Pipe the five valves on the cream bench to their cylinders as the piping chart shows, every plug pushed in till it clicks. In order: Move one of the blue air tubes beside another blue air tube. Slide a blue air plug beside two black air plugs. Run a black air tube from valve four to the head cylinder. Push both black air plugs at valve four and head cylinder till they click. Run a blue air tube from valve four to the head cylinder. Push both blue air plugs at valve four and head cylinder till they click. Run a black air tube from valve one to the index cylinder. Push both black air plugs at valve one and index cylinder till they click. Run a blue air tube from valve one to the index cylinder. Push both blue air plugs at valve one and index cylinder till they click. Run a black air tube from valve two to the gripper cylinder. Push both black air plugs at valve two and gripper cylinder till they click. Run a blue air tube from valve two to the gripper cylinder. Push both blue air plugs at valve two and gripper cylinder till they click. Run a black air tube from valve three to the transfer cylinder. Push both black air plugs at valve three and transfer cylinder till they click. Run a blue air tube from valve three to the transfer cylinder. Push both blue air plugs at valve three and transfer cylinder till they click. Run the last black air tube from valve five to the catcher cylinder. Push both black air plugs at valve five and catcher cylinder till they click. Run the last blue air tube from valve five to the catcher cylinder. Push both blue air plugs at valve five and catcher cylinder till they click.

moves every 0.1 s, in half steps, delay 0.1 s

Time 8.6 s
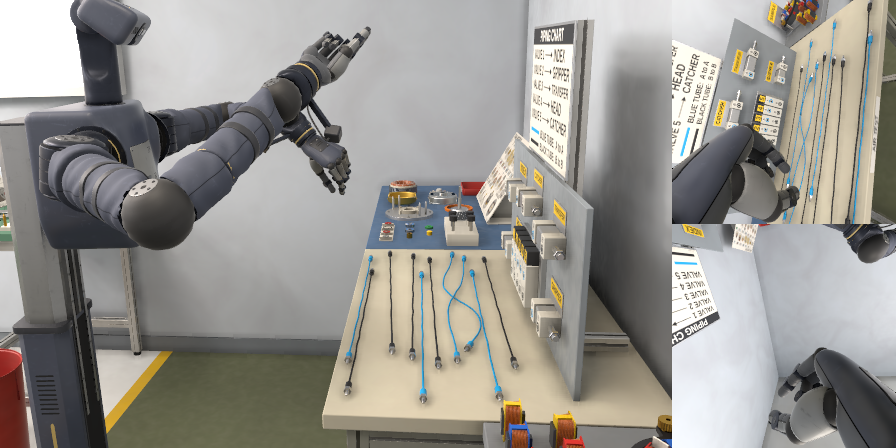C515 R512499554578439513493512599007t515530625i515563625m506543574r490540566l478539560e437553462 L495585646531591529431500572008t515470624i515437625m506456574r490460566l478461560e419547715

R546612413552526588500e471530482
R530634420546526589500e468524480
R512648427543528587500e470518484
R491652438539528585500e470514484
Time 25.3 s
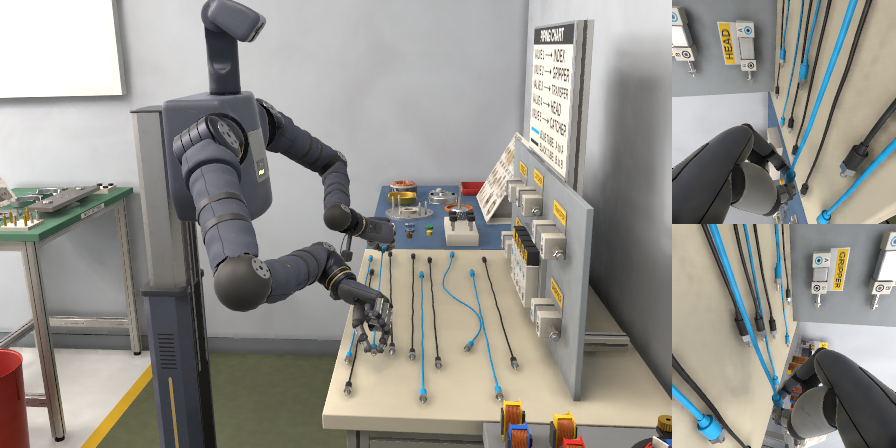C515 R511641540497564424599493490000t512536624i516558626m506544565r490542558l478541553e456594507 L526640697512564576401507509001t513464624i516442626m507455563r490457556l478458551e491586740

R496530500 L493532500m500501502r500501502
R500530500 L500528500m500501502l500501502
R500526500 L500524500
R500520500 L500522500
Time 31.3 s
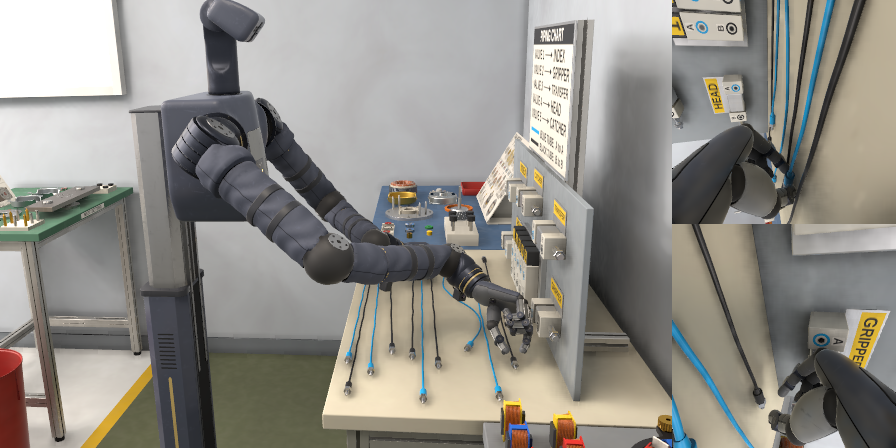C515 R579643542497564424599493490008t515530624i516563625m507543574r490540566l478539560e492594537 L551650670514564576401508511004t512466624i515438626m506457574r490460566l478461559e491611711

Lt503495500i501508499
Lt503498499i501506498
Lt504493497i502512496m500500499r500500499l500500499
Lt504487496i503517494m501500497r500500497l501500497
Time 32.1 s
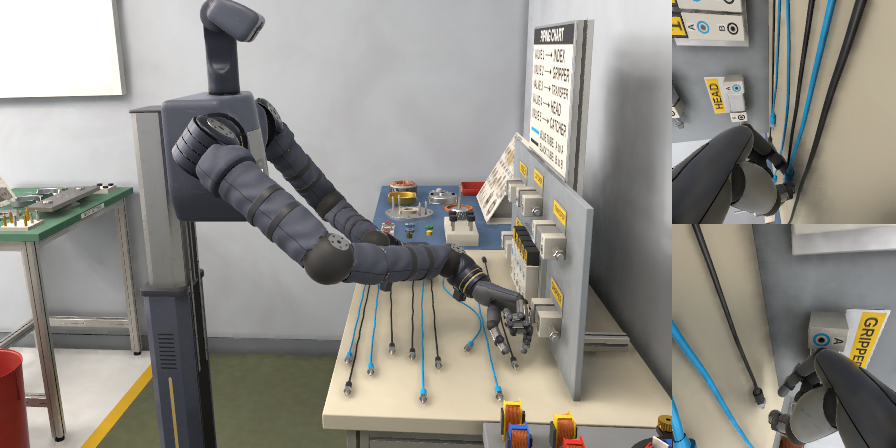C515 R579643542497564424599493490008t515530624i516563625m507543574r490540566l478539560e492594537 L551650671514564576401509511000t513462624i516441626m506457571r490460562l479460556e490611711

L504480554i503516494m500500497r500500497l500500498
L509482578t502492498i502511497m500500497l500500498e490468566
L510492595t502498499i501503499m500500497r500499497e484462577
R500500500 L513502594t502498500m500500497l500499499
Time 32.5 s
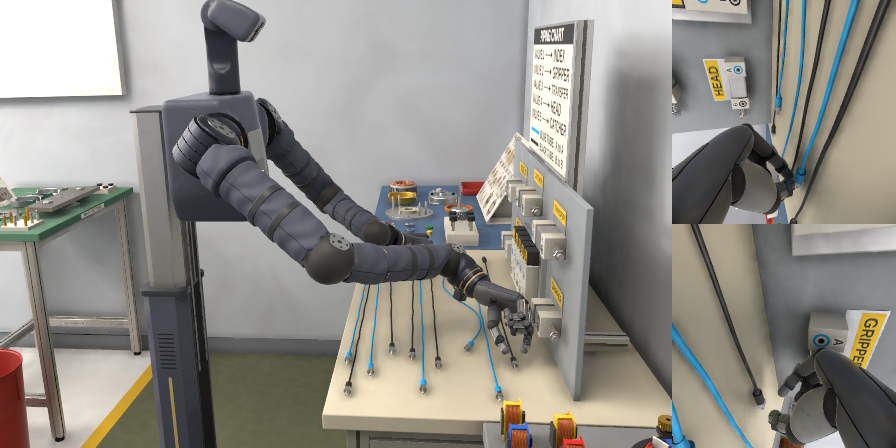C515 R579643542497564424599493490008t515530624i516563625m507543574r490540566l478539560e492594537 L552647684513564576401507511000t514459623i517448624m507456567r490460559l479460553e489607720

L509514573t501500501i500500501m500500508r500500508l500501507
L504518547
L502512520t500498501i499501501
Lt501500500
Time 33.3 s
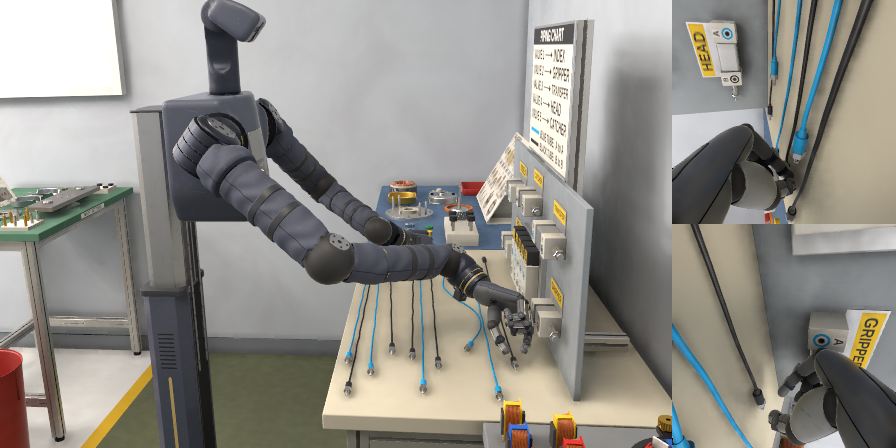C515 R579643542497564424599493490008t515530624i516563625m507543574r490540566l478539560e492594537 L554649698513564576401507511000t515459624i518449626m507456572r490460564l479461558e484602732

L497476489t501503499i499498499m500500501r500500501l500500501
L496468472t500512500i497489500m500500503r500500502l500500502
L493470451t500512500i498487500
L490482440i498490501l500500501
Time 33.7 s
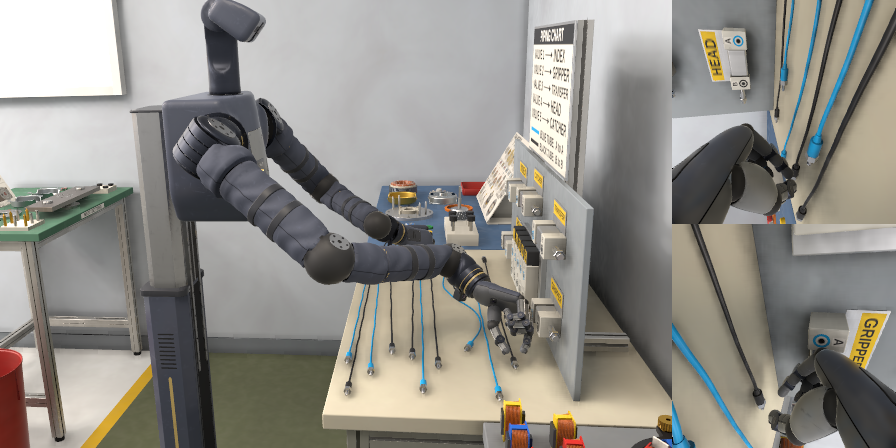C515 R579643542497564424599493490008t515530624i516563625m507543574r490540566l478539560e492594537 L553644693513564576401507511000t515464624i517443625m507457573r490460565l479461559e485602731

L490494440500502500500
L492500448i499499500
L493502461
L496502479
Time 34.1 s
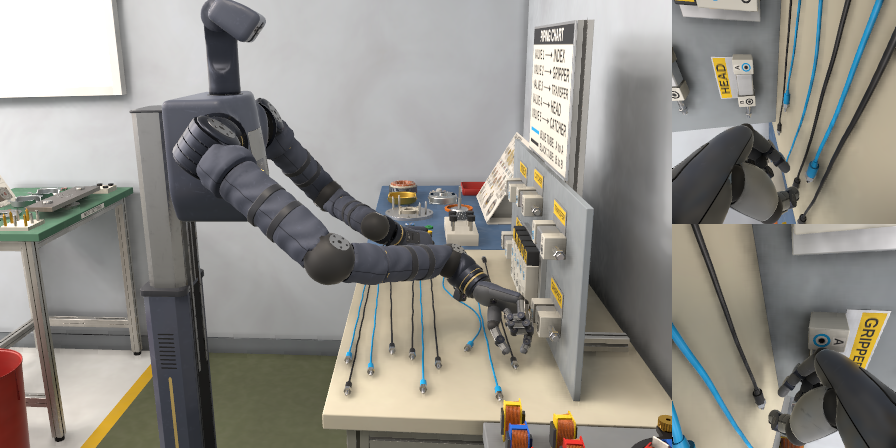C515 R579643542497564424599493490008t515530624i516563625m507543574r490540566l478539560e492594537 L551643681514564576401507512009t515470624i515436626m507456574r490460566l479461559e488606723

Lt500499501
hold
hold
L499512502e503498499
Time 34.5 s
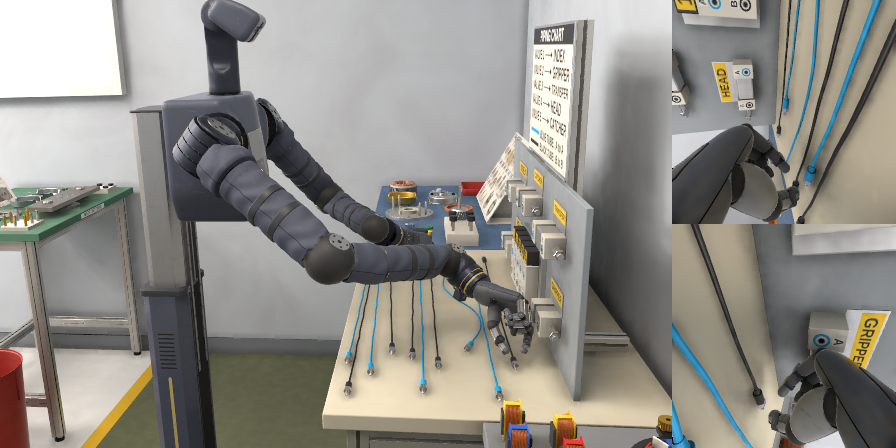C515 R579643542497564424599493490008t515530624i516563625m507543574r490540566l478539560e492594537 L551643680514564576401508512009t515470625i515436625m507456574r490460566l479461559e489607720

L498522499500498500500
L500530500
L498532499499498502500
L498528499
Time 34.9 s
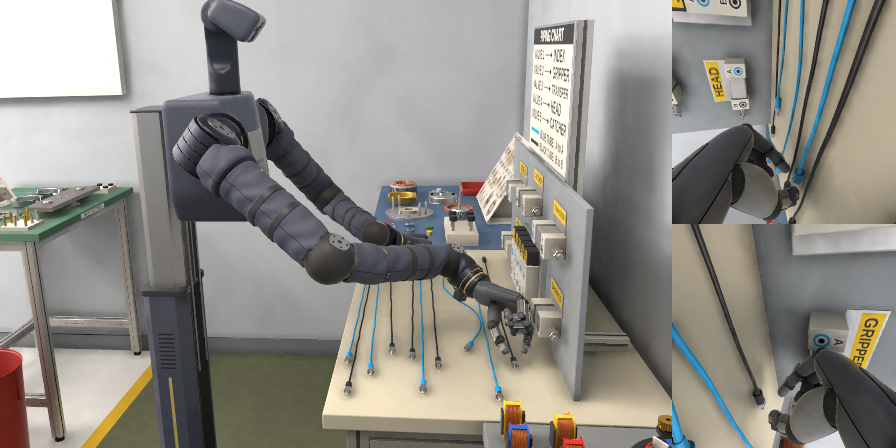C515 R579643542497564424599493490008t515530624i516563625m507543574r490540566l478539560e492594537 L551648680513564576401507511008t515470625i515436625m507456574r490460566l479461559e489608720

L498520499
L499516502t504501500
L500512504500500500500t507501500i500501500
Lt508501500
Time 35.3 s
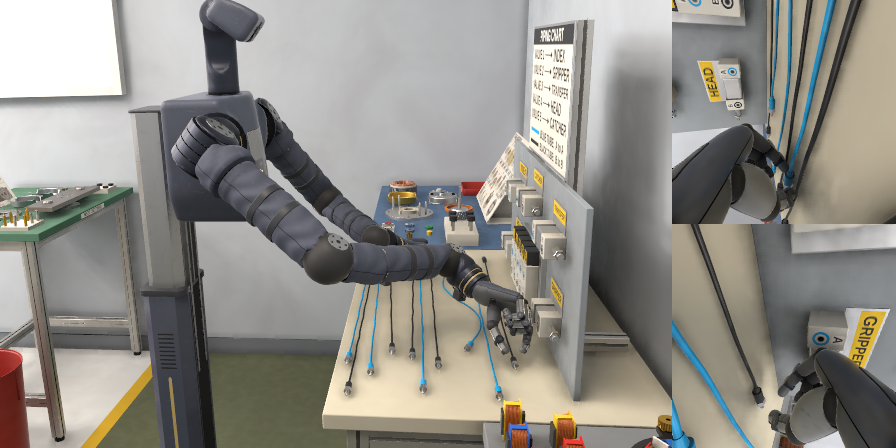C515 R579643542497564424599492490008t515530624i516563625m507543574r490540566l478539560e492594537 L551650679513564576401508510008t510469624i515436625m507456574r490460566l479461559e488609718

Lt509501501
L500512504t510501501
L505512503t511501501
L512512503t512500501
Lt513500501i500499500
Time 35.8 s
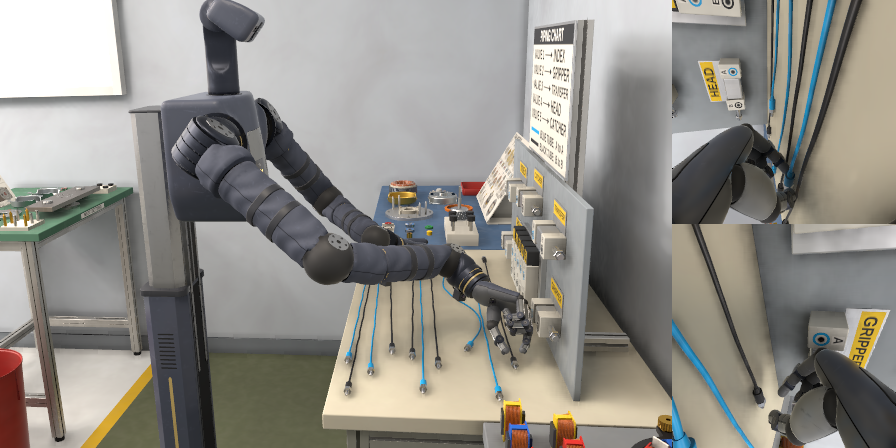C515 R579643542497564424599493490008t515530624i516563625m507543574r490540566l478539560e492594537 L551650679513564576401508510009t510471624i515438625m507456574r490460566l479461559e488609718

Lt514497500
Lt515495500i500498500
Lt516494499
Lt511495500i500503501
Lt506496500
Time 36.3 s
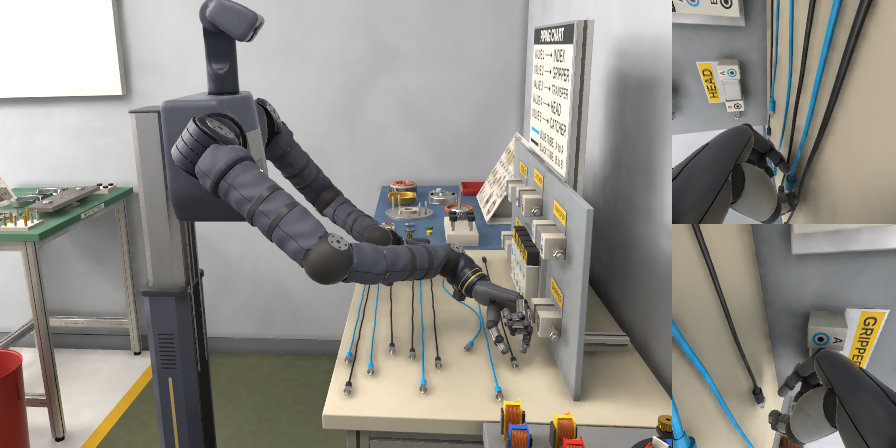C515 R579643542497564424599492490008t515530624i516563625m507543574r490540566l478539560e492594537 L552650679512564576401507510012t510474625i515437625m507456574r490460566l479461559e489609717

Lt505496500i500506500
Li501508499
Li501509499
Li501509499
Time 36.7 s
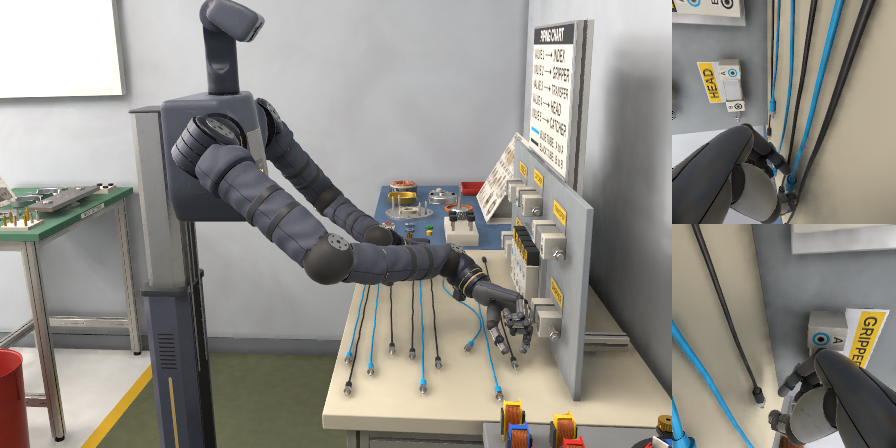C515 R579643542497564424599493490008t515530624i516563625m507543574r490540566l478539560e492594537 L552650679512564576401508510011t509474625i515440626m507456574r490460566l479461559e489609717

Li502510499
Li502510498
Lt505495499i501507498
Lt506490498i502510497m500500499r500500499
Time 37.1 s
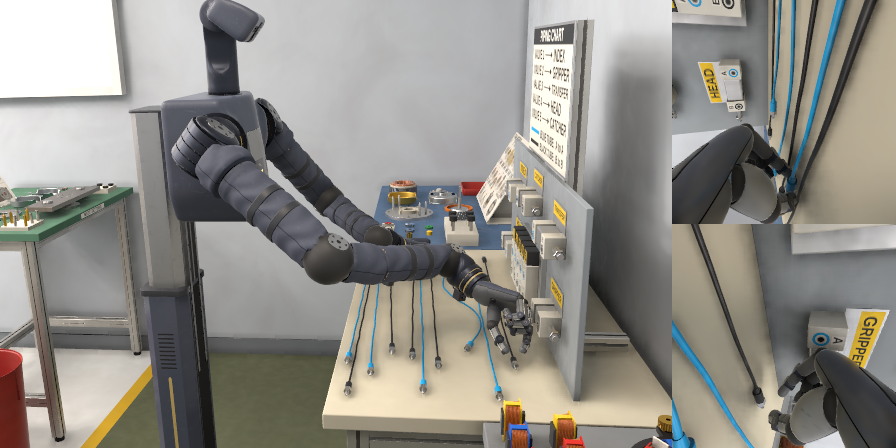C515 R579643542497564424599493490008t515530624i516563625m507543574r490540566l478539560e492594537 L552650679513564576401508510008t509474625i516444627m507456574r490460566l479461559e489609718

Lt506485497i502515495m500500497r500500497l500500498
Lt506483496i503519493l501500497
L497512505m500500497r500500497
L498502508i504519493m500500497r500500497l501499497
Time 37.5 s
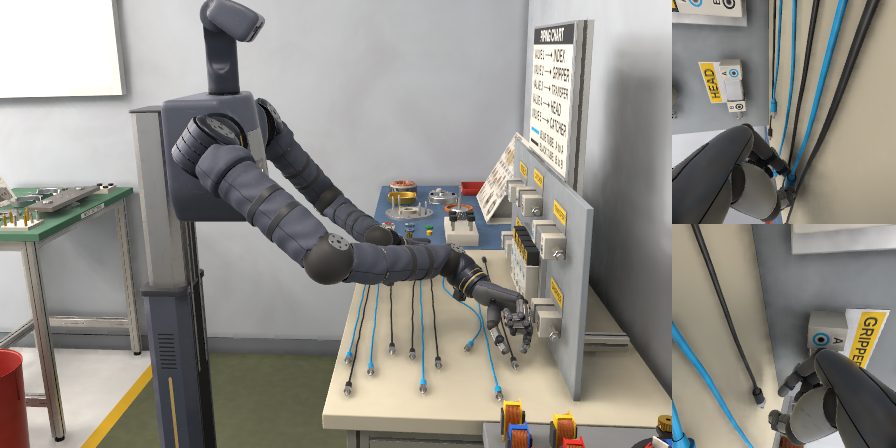C515 R579643542497564424599493490008t515530624i516563625m507543574r490540566l478539560e492594537 L553650679513564576401508510001t511467624i516446626m507456572r491460564l479461558e489609718

L498490515m500500497
L502482534t505486496m500500497r499500497l500500498
L506482551t505487496i503515494m500500497r499500497l500500498
L506490562t504491498i502511496m500500497l500500498e489472549
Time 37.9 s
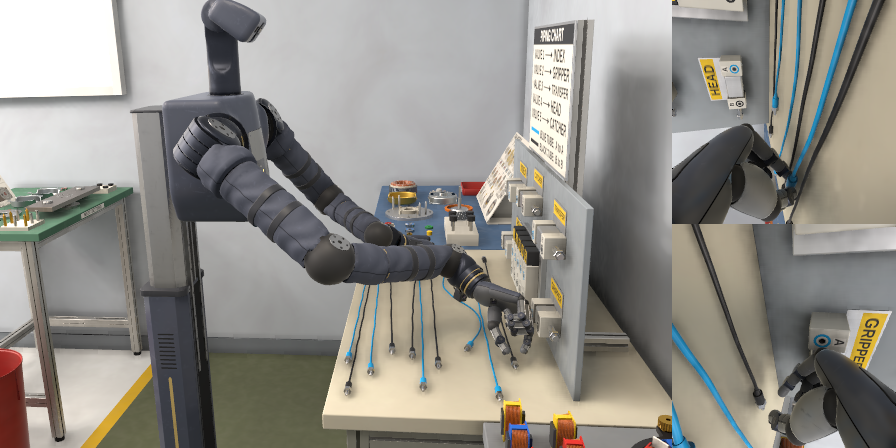C515 R579644542497564424599493490008t515530624i516563625m507543574r490540566l478539560e492594537 L553648682512564576401507510002t512469624i517448626m507456568r490460561l479460555e488607721

L505500564t504492499i501509497m500500497r500499498l500499498e486472550
L506512555m500499498
L505520538r500498499l500499500
L503514518t502491497
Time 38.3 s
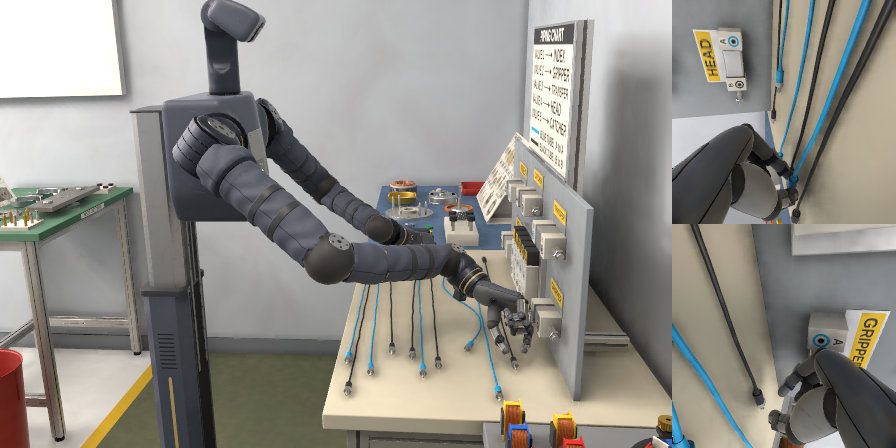C515 R579643542497564424599493490008t515530624i516563625m507543574r490540566l478539560e492594537 L554648695512564576401507510003t513470625i517448626m507456565r490459558l479460552e485602731

L500506504
Lt503489497i501511496
Lt504487497i502512495l500499499
Lt504486497i502514495m500500499r500499499
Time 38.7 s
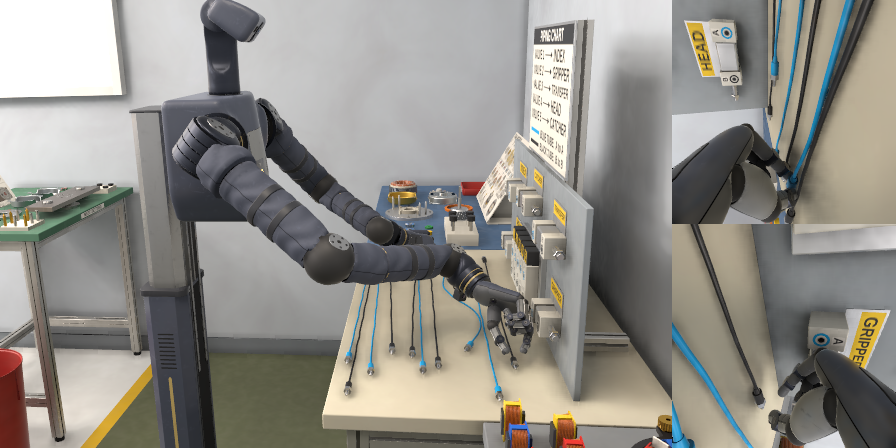C515 R579643542497564424599493490008t515530624i516563625m507543574r490540566l478539560e492594537 L554650697512564576401507510003t512470624i517448626m507455564r490458557l478459553e485602732

L500500500t505484496i503515494
Lr500499499l500500499
Lm500500499
Lt504485496
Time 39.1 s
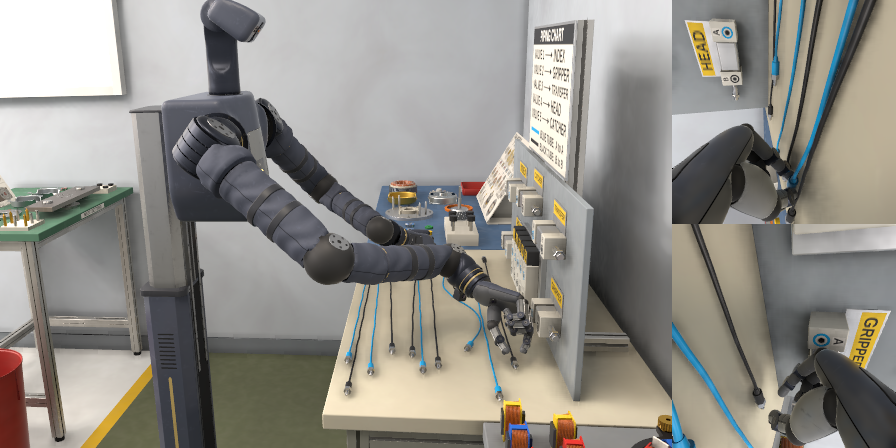C515 R579643542497564424599493490008t515530624i516563625m507543574r490540566l478539560e492594537 L555649698512564576401508510002t512469624i520449626m507455563r490457557l478458552e485602732

hold
hold
Lt504487497i498513495m500500501
Lt504492498i497505497m500501504r500501502l500500502
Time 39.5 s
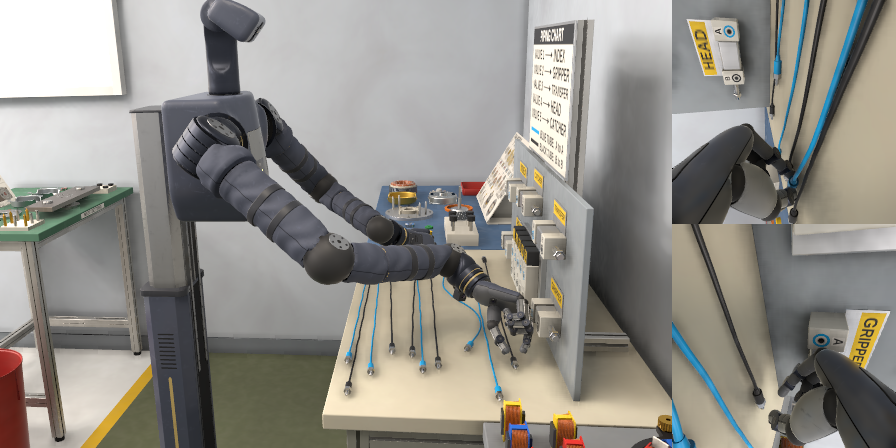C515 R579643542497564424599493490008t515530624i516563625m507543574r490540566l478539560e492594537 L555649698513564576401508510002t512469624i521449626m507455563r490457556l478458551e485602732

Lt504498499i497494499m500501506r500501505l501502504
Lt504500500i498485501m500502508r500502505l501502505
Li497484500m500501507
Lt504500500i498490499m500500502r500500502l500500502
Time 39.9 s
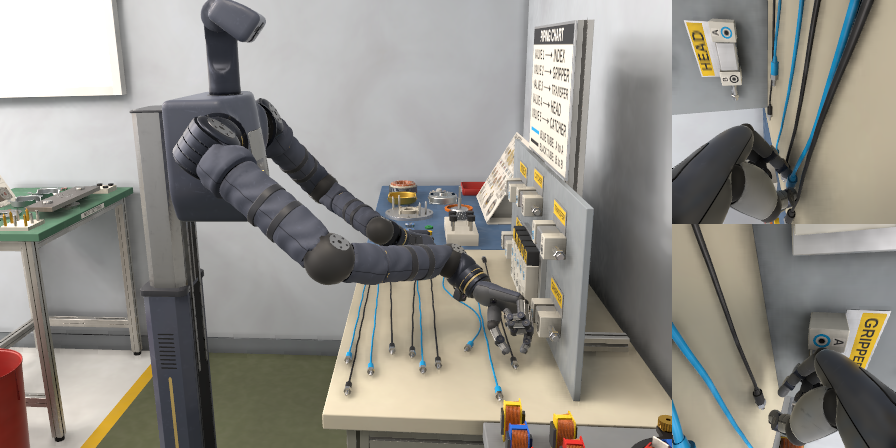C515 R579643542497564424599493490008t515530624i516563625m507543574r490540566l478539560e492594537 L554650698512564576401507510004t512469624i516443626m507457569r490458561l478460555e485602732

Lt505500500i500499499m500500502r500500502l500500502
Li500503500m499499502
L500494500t506500500r500500502l500500502
L503480499r500500502
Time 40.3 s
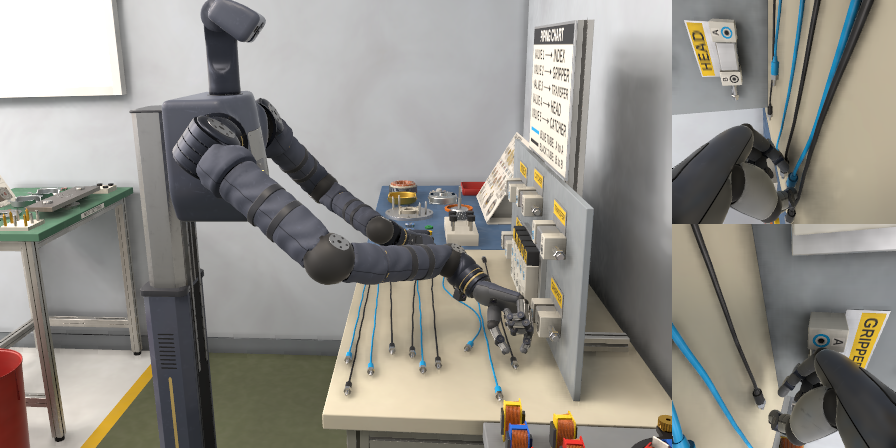C515 R579643542497564424599493490008t515530624i516563625m507543574r490540566l478539560e492594537 L554649698512564576401507510009t512470624i515435625m507457573r490459563l478460558e485602732

L513464501
L528448503500504500500t499500500r500501501l501500501
L547442503500506500500r500501501
L572448504500506500500t497500500l501501501
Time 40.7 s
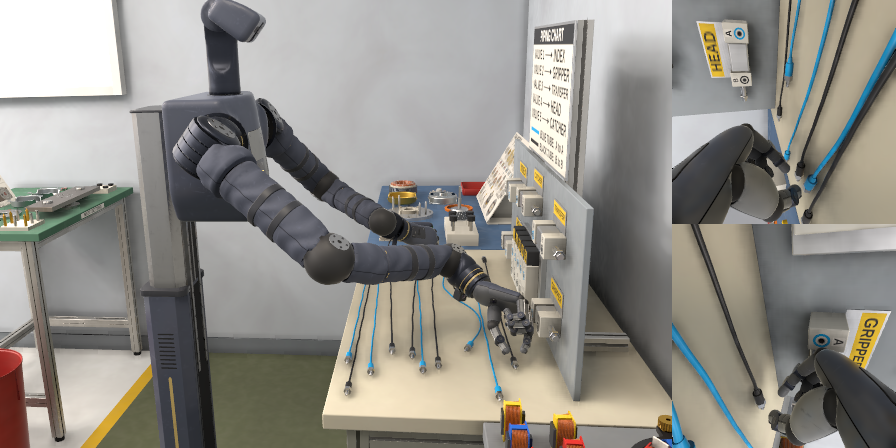C515 R579643542497564424599493490008t515530624i516563625m507543574r490540566l478539560e492594537 L557642698513564576401507511008t518470624i515437626m506456574r490459565l478460559e486600733

L591462504500506500500
L601474503500508500500e544478478
L603490504500510500500e542482474
L600508505498508499500e539490467
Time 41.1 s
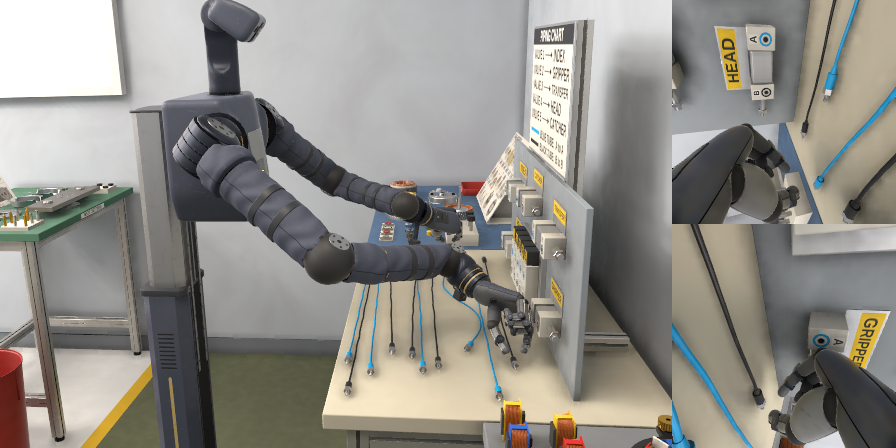C515 R579643542497564424599493490008t515530624i516563625m507543574r490540566l478539560e492594537 L576634698516564575402507516008t515470624i515437626m506456574r490460566l479461560e494595730

L587524504498508499500
L571532503501508498500
L548538501
L525538501
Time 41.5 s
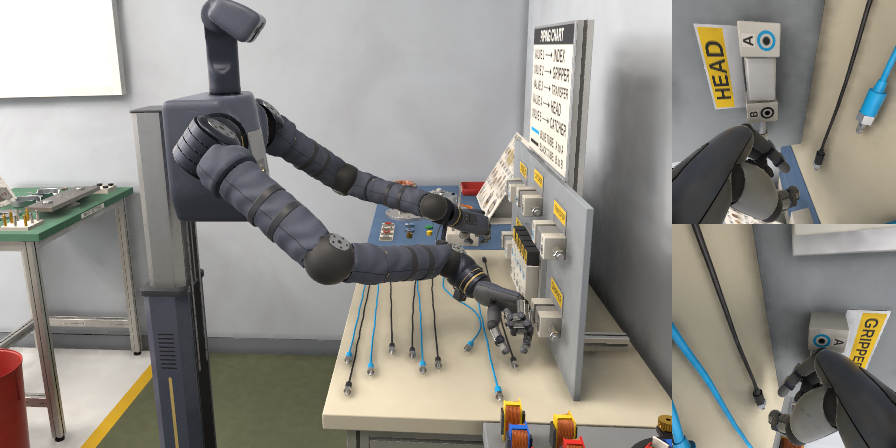C515 R579643542497564424599493490008t515530624i516563625m507543574r490540566l478539560e492594537 L595637699520564574402506521008t515470624i515437626m506456574r490460566l479461560e502594722

L511530502498502499500
hold
L500504500
hold
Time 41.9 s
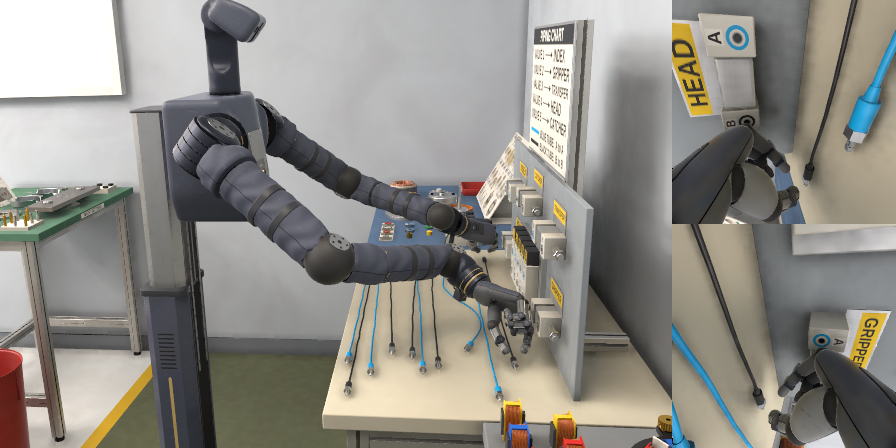C515 R579643542497564424599493490008t515530624i516563625m507543574r490540566l478539560e492594537 L598643700521564574403507522008t515470624i515437626m506456574r490460566l479461560e503596719

hold
R500510500500502500500 L500512500500502500500
R500520500 L500522500
R500528500500502500500 L500530500500504500500
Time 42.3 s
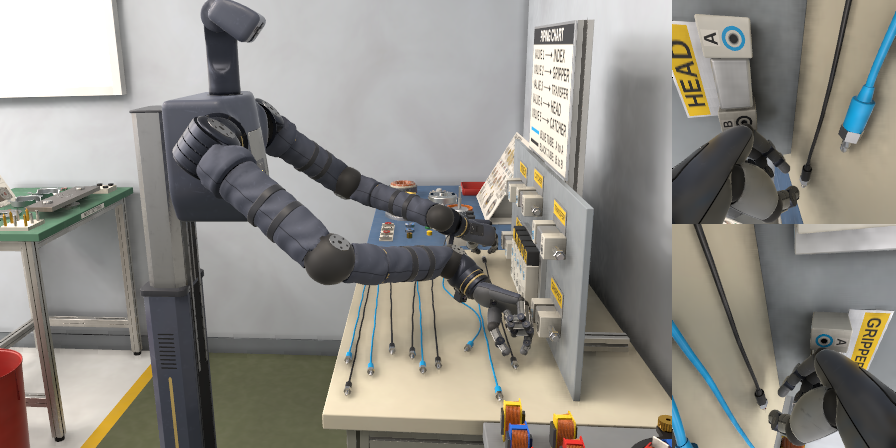C515 R579645542496564424599493489008t515530624i516563625m507543574r490540566l478539560e492595537 L598645700522564573403507523008t515470624i515437626m506456574r490460566l479461560e502596718

R500530500 L500530500501504498500
R499526502 L500526500501504498500
R500520500500502500500 L500518500
L499514502
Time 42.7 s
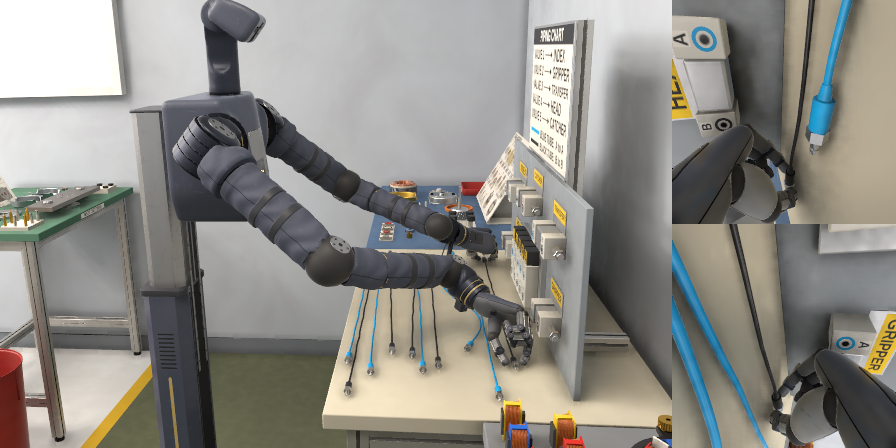C515 R579650542496564424599493488007t513531624i516563625m507543574r490540566l478539560e492596540 L599650699525564573404508526008t512469624i515437626m506456574r490460566l479461560e502598717

R501510498500500500500t504499500 Lt504501501
R501510498 Lt505501501
Rt505499501 Li500501499
Rt504502501i500497500 Lt505497501i501506500
Rt503503501i500496500 Lt504496501
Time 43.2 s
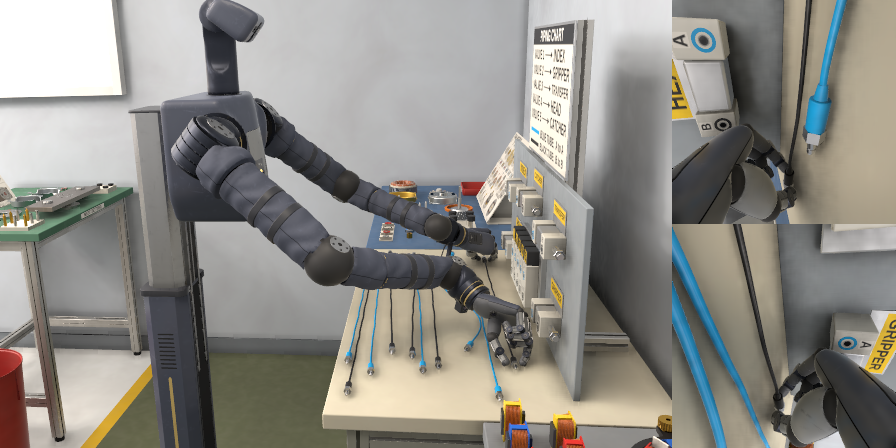C515 R579650542496564423599492488007t512531624i515563625m507543574r490540566l478539560e492597541 L599650699525563573404508526008t511469624i515436626m506456574r490460566l479461560e502598717

Rt503505500i500495500 Lt504495500i501506500
Rt504506500i501494500 Lt503493500i501509499
Rt504506500i501494500 Lt503493500i501510499
Rt503505500i501492499 Lt503494500i501510499
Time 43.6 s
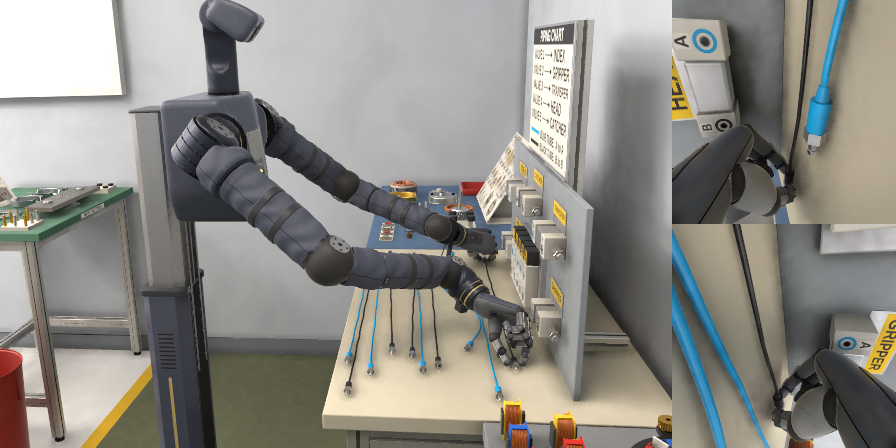C515 R579650542496564423599492488002t512535624i515561626m507543574r490540566l478539560e492597541 L599650699525563573404509526002t512465625i515439627m506456574r490460566l479461560e502598717

Rt503504499i501493498l501500499 Lt503495498i501509497
Rt504509497i502488496m500500498r500500498l501501498 Lt504490496i502514495m500500498r500500498l500499498
Rt504514494i503483493m500500497r500500497l501500497 Lt505485494i503518493m501500497r500500497l500500497
Rt504514495m500500497r500500497 Lt505482494l501500497
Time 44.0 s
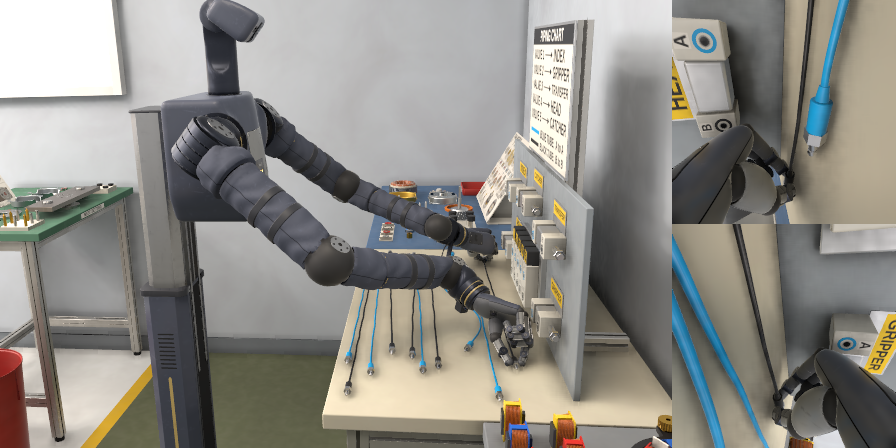C515 R580650542496564423599492488000t513536624i515559626m507543573r490540565l479539559e492597541 L599650699525563573404509526000t512465625i516443627m506456573r490460565l479461559e502598717

R498510499t503515495i503483494m500500497r500500497l501500497 L498512503m500500497r500500497l501500497
R499502502m500500497r500500497 L499504502t504484495m500500497r500500497
R497490505m500500497r500500497l500500498 L497494498i503518493m500500497l500500498
R490476508m500500497r500500497l500500498 L490478496t503486495m500500497r500500497l500500498
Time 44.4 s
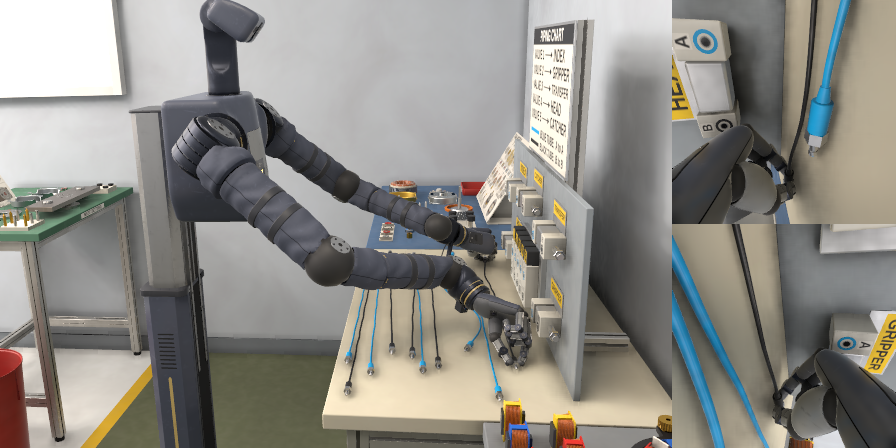C515 R579650542496564423599492488000t513537624i516558626m507544569r490540561l479539555e492597541 L599650699525564573404508526000t513463624i516442627m506456570r490460561l479461555e502598717

R485464509t503513496i502486495m500500497l500500498 L482464496t503487496i503515495m500500497l500500498e498486522
R482462510t502508498i501491497m500500497r500501497l500501498 L480460495t503491497i502510497m500500497r500499497l500499498
R487466511t502507498i501492497m500500497 L485466493t502492498i501508498m500500497
R494482506t502508498m500501498r499501499l500501499 L493482496t502491497l500499499
